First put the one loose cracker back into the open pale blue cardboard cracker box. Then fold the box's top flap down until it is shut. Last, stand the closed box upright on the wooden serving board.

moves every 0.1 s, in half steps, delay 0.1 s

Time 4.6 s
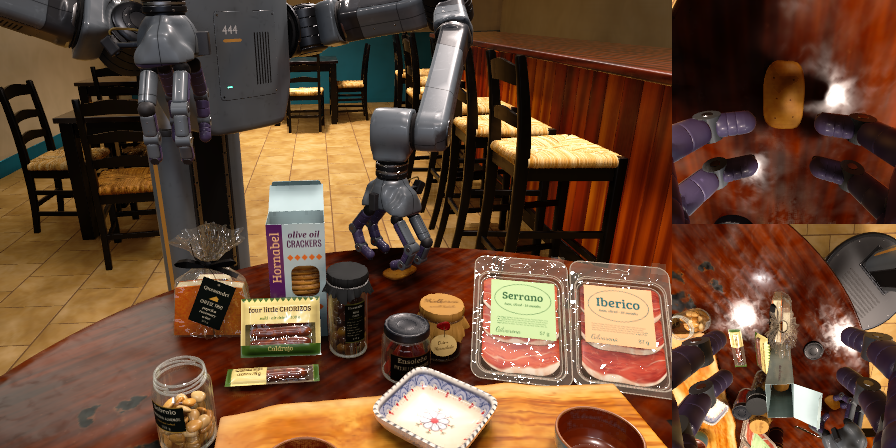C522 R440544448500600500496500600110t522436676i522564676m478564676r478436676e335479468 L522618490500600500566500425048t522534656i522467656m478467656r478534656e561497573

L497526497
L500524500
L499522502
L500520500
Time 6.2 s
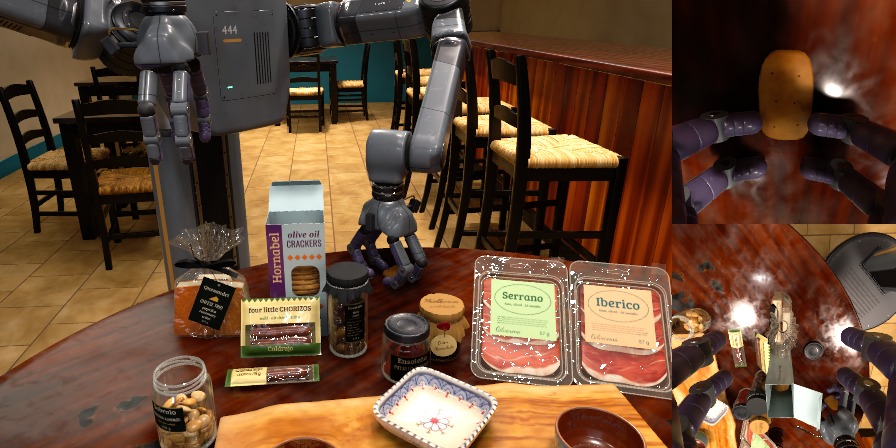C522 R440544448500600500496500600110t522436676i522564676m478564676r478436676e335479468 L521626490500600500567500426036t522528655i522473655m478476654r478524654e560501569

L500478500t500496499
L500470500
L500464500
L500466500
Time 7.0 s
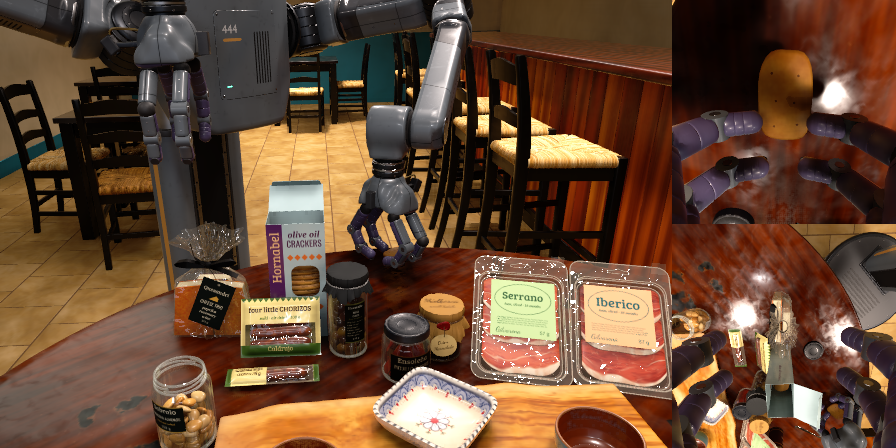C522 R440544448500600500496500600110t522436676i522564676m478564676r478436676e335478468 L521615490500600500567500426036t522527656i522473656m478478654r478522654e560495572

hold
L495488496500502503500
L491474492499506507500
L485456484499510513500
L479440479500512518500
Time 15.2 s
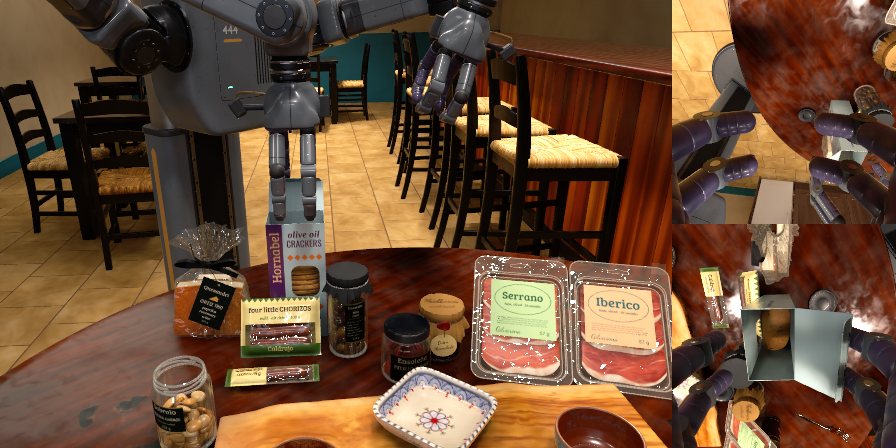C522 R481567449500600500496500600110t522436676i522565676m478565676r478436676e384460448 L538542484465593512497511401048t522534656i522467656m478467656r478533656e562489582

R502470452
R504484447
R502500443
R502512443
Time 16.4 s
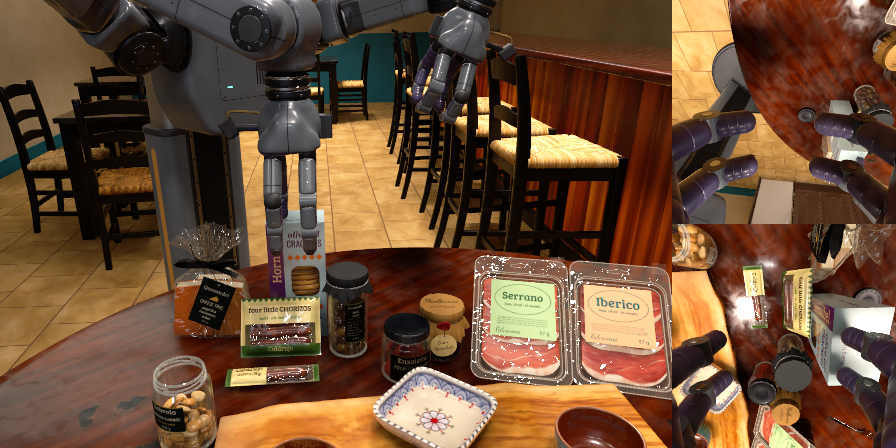C522 R483570427500600500496500600110t522436676i522565676m478565676r478436676e386465445 L538542484465593512497511401048t522534656i522467656m478467656r478533656e562488583

R497490495t500499500i500501500m500501500r500499500
R495480485t500496500i500504500m500504500r500496500
R492482458496500499500t500490500i500510500m500510500r500490500
R487492433492498501500t500497500i500503500m500503500r500496500
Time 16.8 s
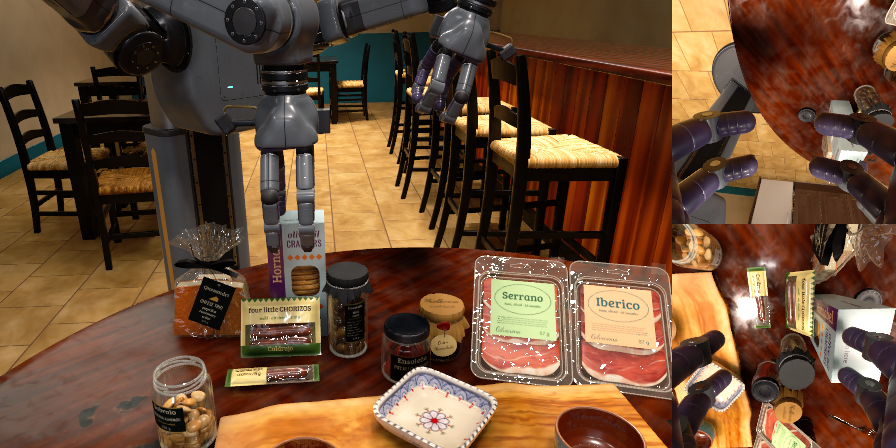C522 R482568424500600500496500600115t522433676i522567676m478567676r478433676e385465445 L538542484465593512497511401048t522534656i522467656m478467656r478533656e562488583

R484508412489500501500t500492500i500508500m500508500r500491500e498514493
R485526407487500499500t500485500i500515500m500515500r500485500
R488560429487500499500t500488501i500516500m500516500r500485500
R494588455487500499500
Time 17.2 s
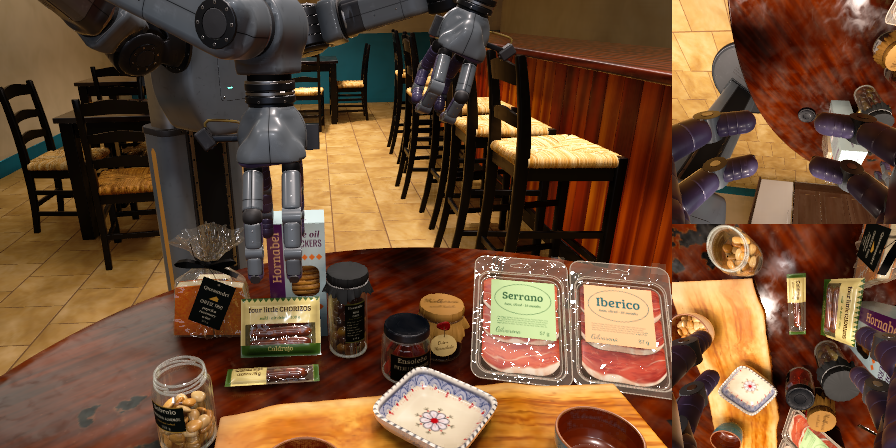C522 R479571405500600492496508600146t522417676i522583676m478583676r478417676e384467444 L538542484465593512497511401048t522534656i522467656m478467656r478533656e562488583

R499604477489500498500t500496500
R501606487490500499500t500497499
R500600494493500499500
R500590497494500498500
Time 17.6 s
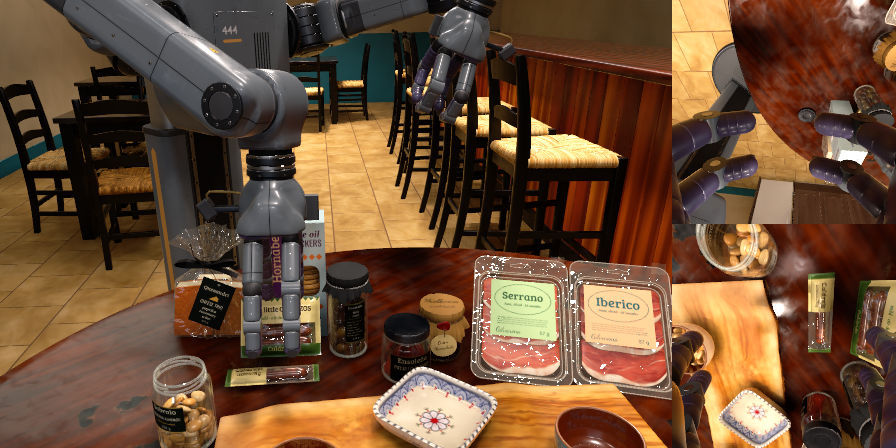C522 R478594400500599485496515599152t522413676i522588676m478588676r478412676e392472440 L538542484465593512497511401048t522534656i522467656m478467656r478533656e562488583

R500578500e529528485
R500570500e525528487
R500558503498500499500e522524490
R500544506e517518493
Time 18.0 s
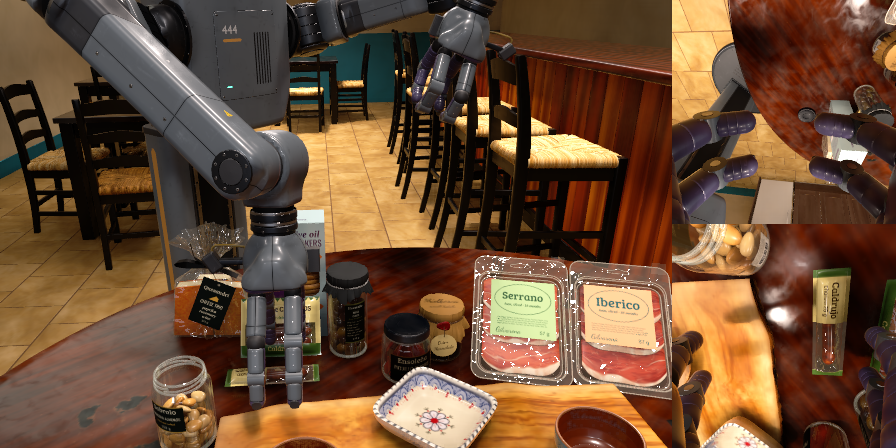C522 R478609399500599483496517599152t522413676i522588676m478588676r478412676e399478437 L538542484465593512497511401048t522534656i522467656m478467656r478533656e562488583

R501528511e511510496
R497518519
R492508522
R488500516
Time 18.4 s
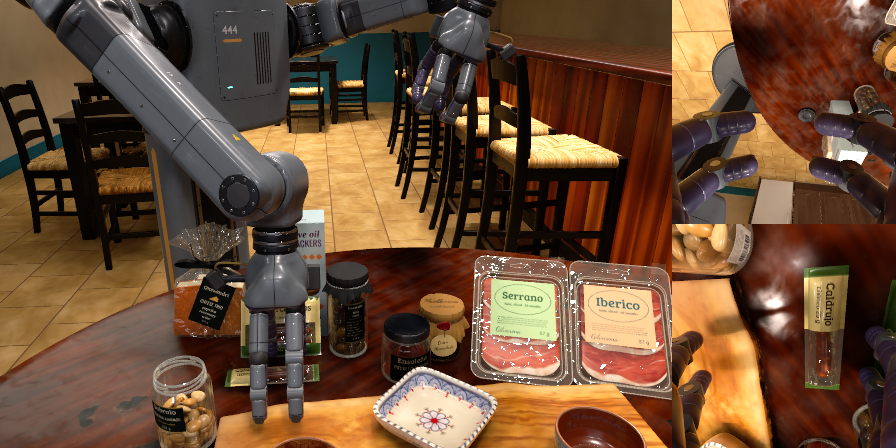C522 R478616402501599483496517598152t522413676i522588676m478588676r478412676e401480436 L538542484465593512497511401048t522534656i522467656m478467656r478533656e562488583

R485500514
R484500515i500500499m500500499
R484500515
R484500515
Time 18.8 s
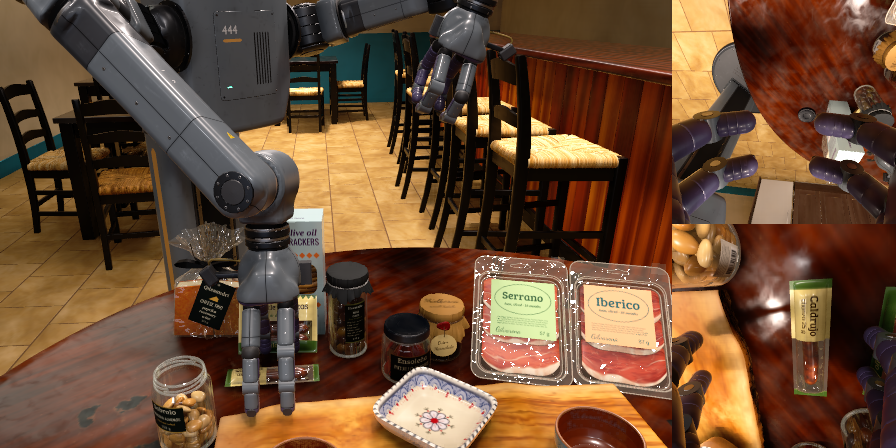C522 R475616406501598483496517598152t522413676i522586676m478586677r478412676e399479437 L538542484465593512497511401048t522534656i522467656m478467656r478533656e562488583

R484500515m500503498
R484498515
R485498514
R487500512m500503499
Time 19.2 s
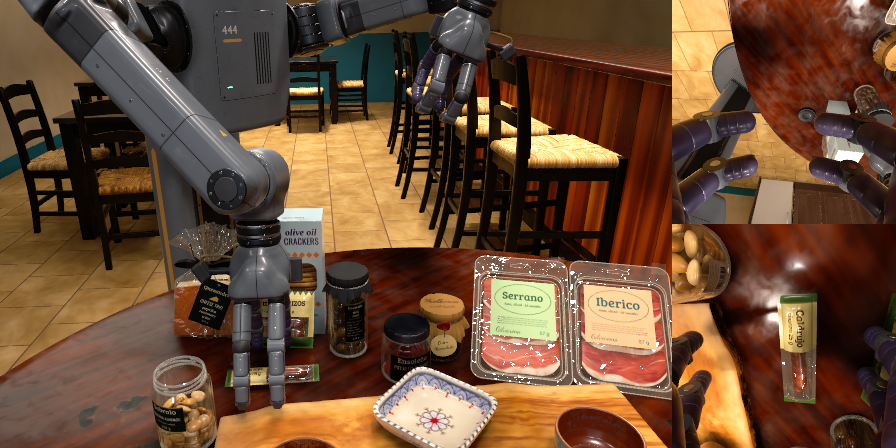C522 R471616409501598483496517598152t522413676i522587676m478587675r478412676e397477437 L538542484465593512497511401048t522534656i522467656m478467656r478533656e562488583

R491500508m500503500
hold
hold
hold
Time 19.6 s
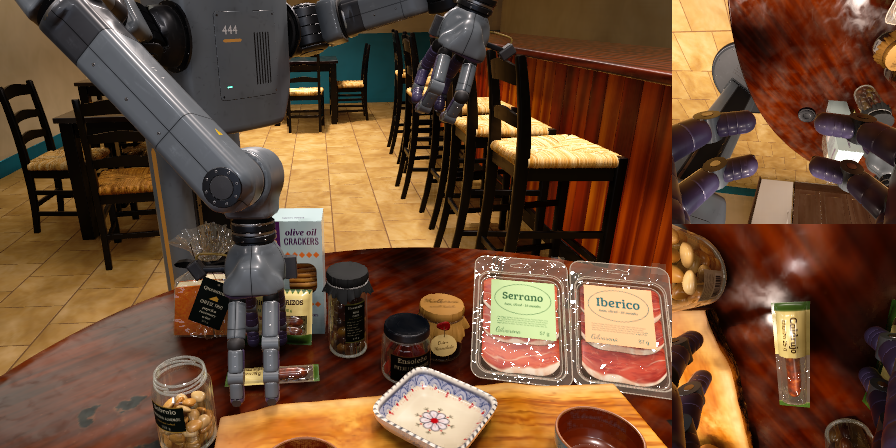C522 R470616410501598483496517598152t522413676i522587676m478588676r478412676e395477438 L538542484465593512497511401048t522534656i522467656m478467656r478533656e562488583

R499492492
R500482484
R500466484m500501499
R502450491m500499500
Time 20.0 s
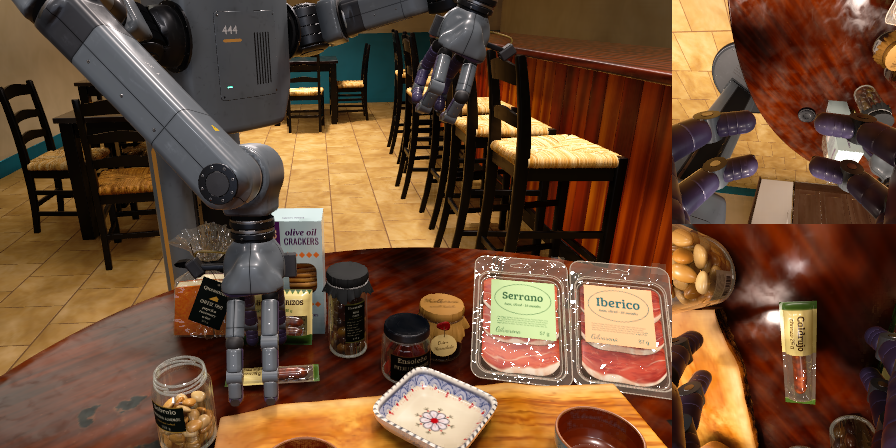C522 R470614408501599483496517598152t522413676i522587676m478589676r478412676e394477438 L538542484465593512497511401048t522534656i522467656m478467656r478533656e562488583

R501426498
R500408500t500501501i500499501m500498501
R498396499503500500500t500505502i500493503m500493503r500506502e450476520
R498394499507500501500t500503500i500496500m500496500r500503499e452484519
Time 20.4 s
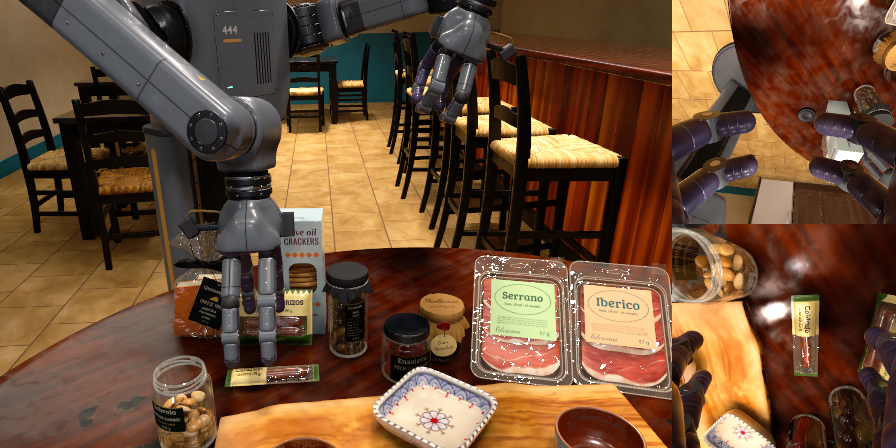C522 R470597407501598483496517598152t522413676i522587676m478588676r478413676e387471441 L538542484465593512497511401048t522534656i522467656m478467656r478533656e562488583

R500394500513500503500t500503499i500497499m500496499r500504499e460490515
R502396504519500503500t500506499i500495499m500495499r500505499
R508400521519500503500t500510499i500491499m500491499r500510499
R514412544516500503500t500503501i500493502m500493502r500507502
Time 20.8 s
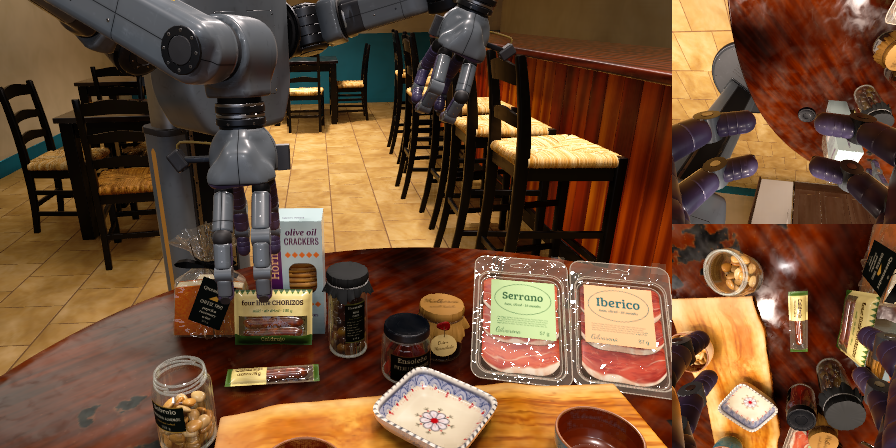C522 R470576407501600491496509600143t522419676i522581676m478581676r478419676e377469445 L537542484465593512497511401048t522534656i522467656m478467656r478533656e562488583

R522442572511500502500t500511502i500480503m500480503r500520503
R527472593507500501500t500502500i500495500m500494500r500505500
R528494602t500507499i500494498m500494498r500506498
R529504600t500506499i500496498m500496498r500504498
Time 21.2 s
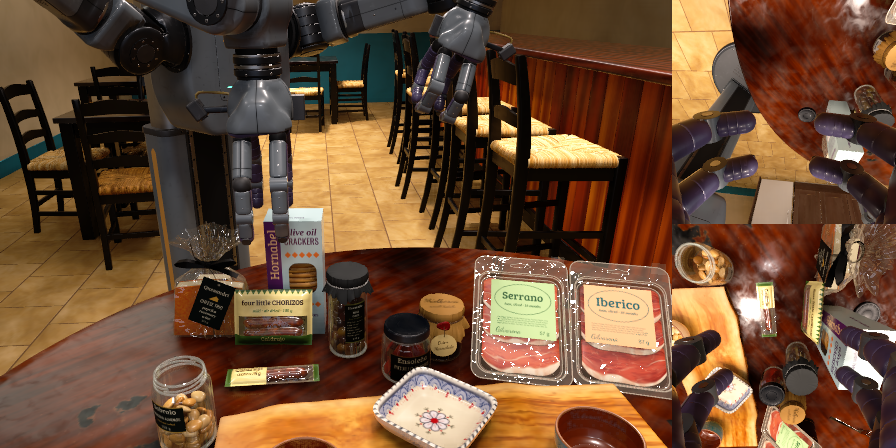C522 R475563425500600499496501600118t522429677i522565678m478565678r478434678e376464448 L538542484465593512497511401048t522534656i522467656m478467656r478533656e562488583

R527508590t500508499i500499499m500498499r500501499
R522508578t500508499i500497499m500496499r500503499
R517506557t500503500i500492500m500492500r500508500e516494500
R510504538t500510500i500478499m500478499r500522499
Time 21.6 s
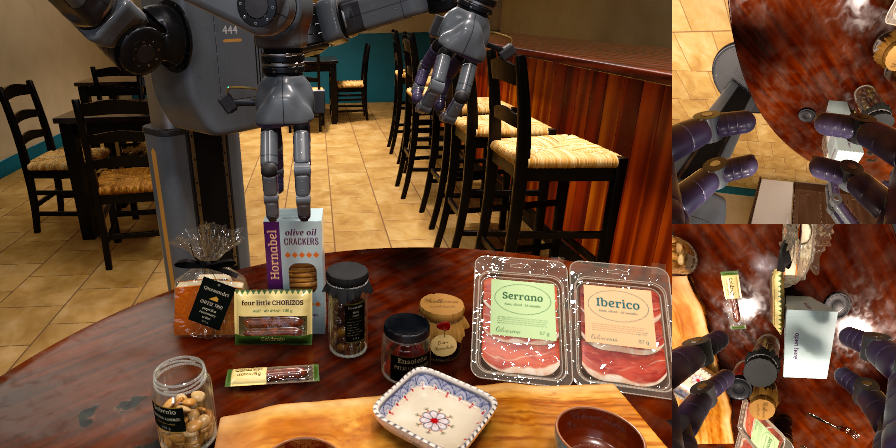C522 R480564442500600499496501600106t522438676i522563676m478562676r478437676e382459450 L538542484465593512497511401048t522534656i522467656m478467656r478533656e562488583

R504502517t500499500i500499500m500499500r500502500
Rt500499500i500506500m500507500r500494500
R500500500
hold
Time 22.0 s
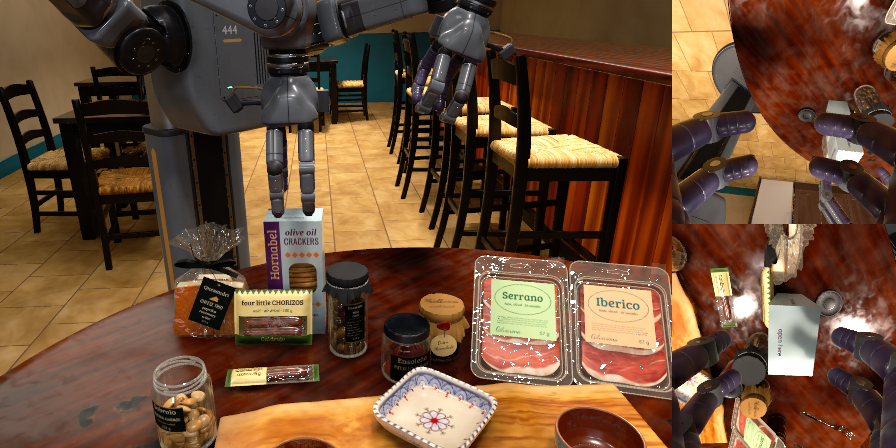C522 R481565447500600500496500600098t522440676i522557676m478557676r478443676e383458450 L538542484465593512497511401048t522534656i522467656m478467656r478533656e562488583

R499502502
R499510504500504500500
R498522509500508500500t500504500i500497500m500497500r500503500
R495540512500508500500t500506500i500494500m500494500r500506500
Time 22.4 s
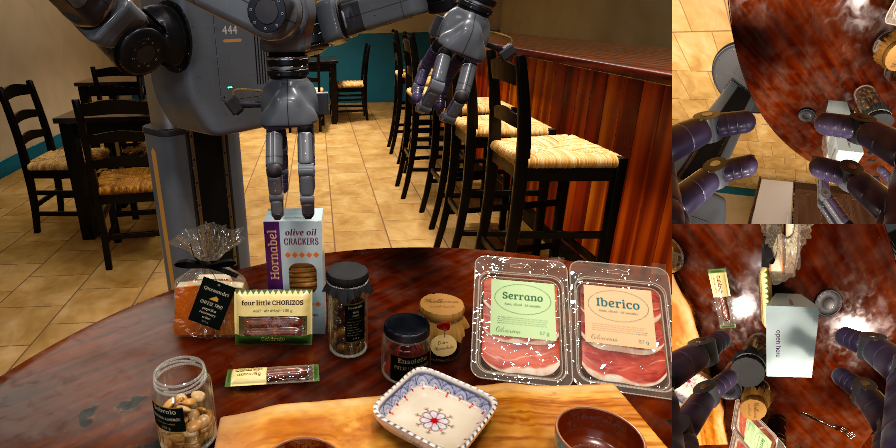C522 R481567447500600500498500600100t522440676i522559676m478560676r478441676e383459449 L538542484465593512497511401048t522534656i522467656m478467656r478533656e562488583

R495556512500508500500i500497500m500497500r500503500
R499562507t500503500i500495500m500495500r500505500
R499560502t500505500i500495500m500495500r500505500
R500548500t500507500i500495500m500495500r500505500e513520482
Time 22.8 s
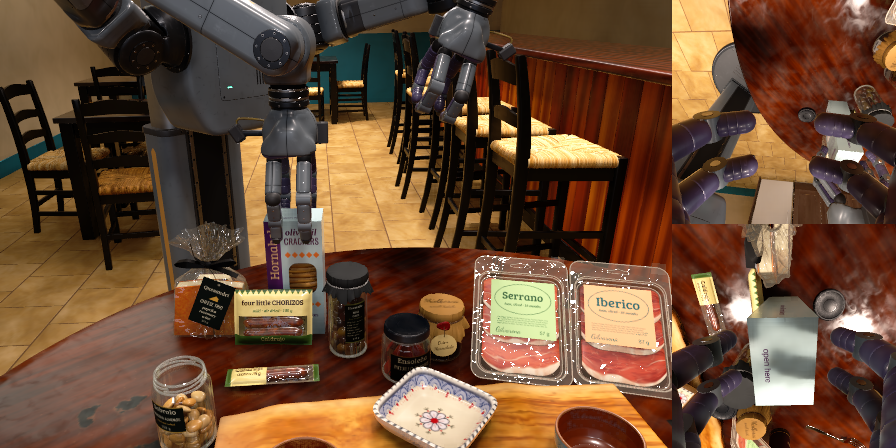C522 R481579449499600500502500600088t522446676i522553676m478554676r478447676e388459448 L538542484465593512497511401048t522534656i522467656m478467656r478533656e562488583

R499532502t500504500i500495500m500495500r500505500e503524484
R499514502t500501500i500498500m500497500r500502500
R500504500t500505499i500491499m500491499r500509499
Rt500502500i500497500m500497500r500503500
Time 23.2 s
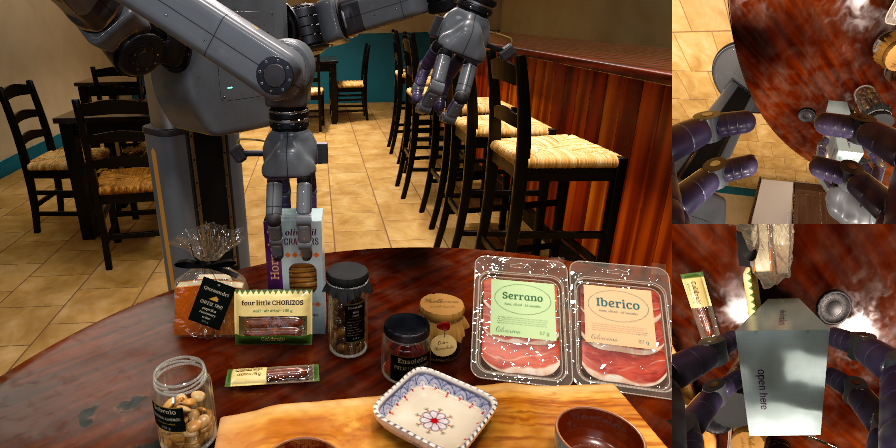C522 R480585449500600500502500600078t522451676i522548676m478549676r478451676e390463445 L537542484465593512497511401048t522534656i522467656m478467656r478533656e562488583

Rt500507499i500491499m500492499r500509499
Rt500506500i500494500m500494500r500506500
Rt500512500i500489500m500488500r500511500
Rt500501500i500497500m500498500r500502500
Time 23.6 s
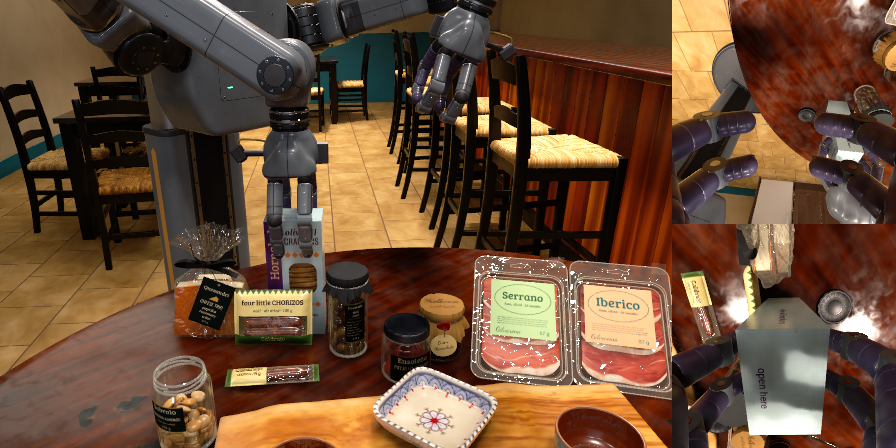C522 R481585449500600500502500600061t522460675i522539675m478540675r478461675e390463445 L538542484465593512497511401048t522534656i522467656m478467656r478533656e562488583

Rt500505499i500491499m500492499r500509499
Rt500509498i500484497m500485497r500516497
Rt500512498i500482496m500483497r500518496
Rt500510498
R499496502
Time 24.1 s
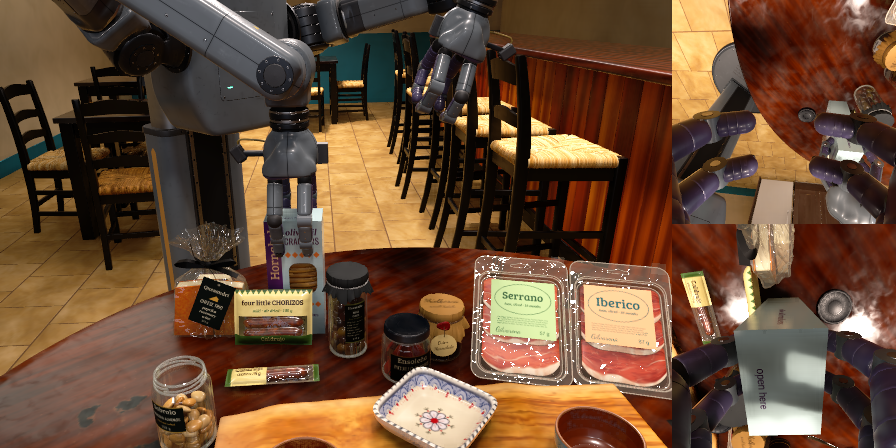C522 R480585449500600500502500600052t522464675i522535676m478535675r478464676e390463445 L538542484465593512497511401048t522534656i522467656m478467656r478533656e562488583

R499488502m500485496r500517496
R500476503
R502460504
R501448508
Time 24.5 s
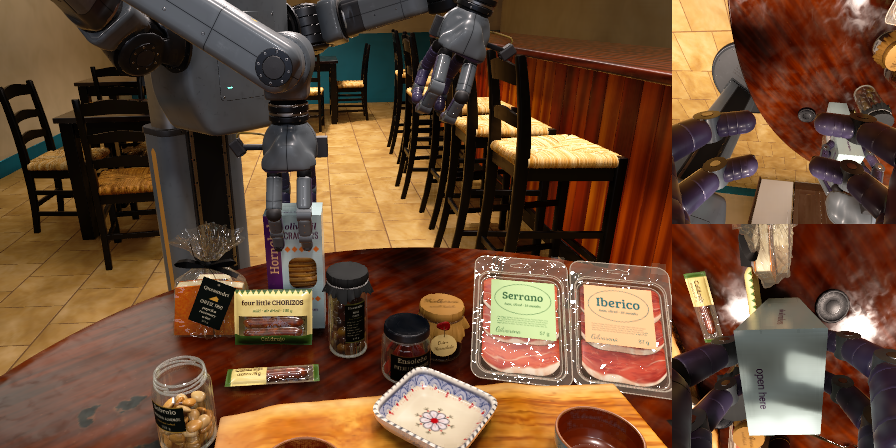C522 R480581449500600500502500600052t522464675i522535676m478535675r478464676e389462446 L538542484465593512497511401048t522534656i522467656m478467656r478533656e562488583

R501450508
R499464507
R500482503
R500494500
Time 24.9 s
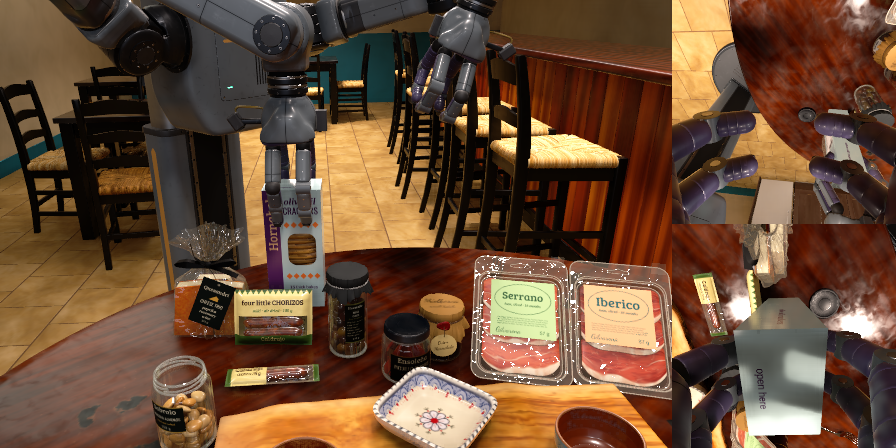C522 R480572451500600500502500600052t522464675i522535676m478535675r478464676e385460448 L538542484465593512497511401048t522534656i522467656m478467656r478533656e562488583

hold
hold
R500484500
R500468500
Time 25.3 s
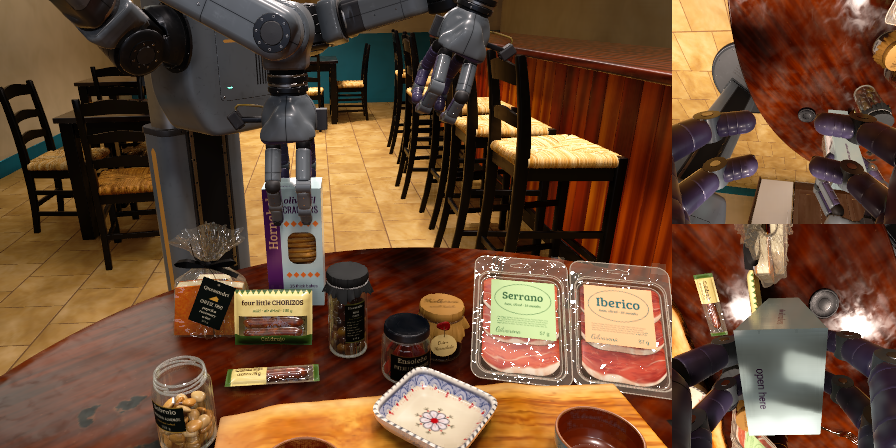C522 R480572451500600500502500600052t522464675i522535676m478535675r478464676e385460448 L538542484465593512497511401048t522534656i522467656m478467656r478533656e562488583

R500444500
R499426502e474492512
R500408497e473492513
R501402487
